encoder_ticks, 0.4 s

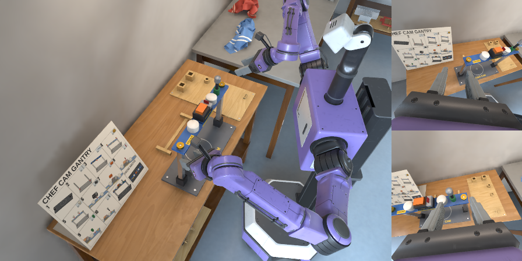R joints 155 42 78 131 59 121 62, 382 -146 396, 69 -28 -66, -38 -92 -1, 60. L joints 136 75 72 95 102 82 -49, 545 318 406, 52 -57 -64, -74 -67 0, 42. Torso joints 688. Camera 488 899 1269, 5 -63 -78, -100 -9 1
3809,2524,2934,3543,2716,3422,2748,60,3596,2898,2863,3125,3210,2986,1487,42,688

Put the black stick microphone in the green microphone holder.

3801,2527,2976,3554,2711,3471,2734,60,3596,2899,2863,3126,3210,2986,1487,42,688
